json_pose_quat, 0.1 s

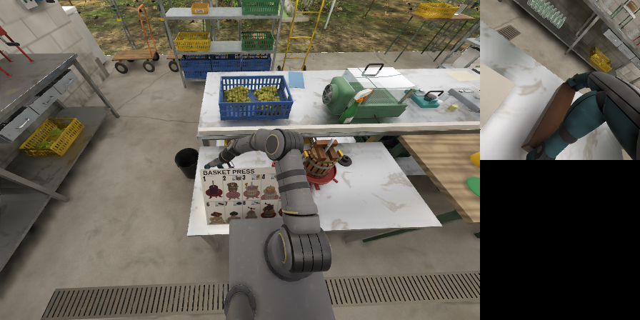R 465 267 54, -12 1 -99, 15 99 0, 81, tips 13 -20 98, 18 95 101, 3 94 103. Base. Camera 13 157 807, 58 -2 -82, -4 -100 0
{"arm": {"position": [0.465, 0.267, 0.054], "rotation": [0.060, -0.074, -0.995, -0.003], "gripper": 0.081, "thumb": [0.013, -0.020, 0.098], "index": [0.018, 0.095, 0.101], "middle": [0.003, 0.094, 0.103]}, "base": [0.000, 0.000, 0.000]}

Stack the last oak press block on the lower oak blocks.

{"arm": {"position": [0.493, 0.219, 0.099], "rotation": [0.059, -0.220, -0.974, -0.011], "thumb": [0.013, -0.002, 0.104], "index": [0.017, 0.081, 0.105], "middle": [0.003, 0.085, 0.104]}}
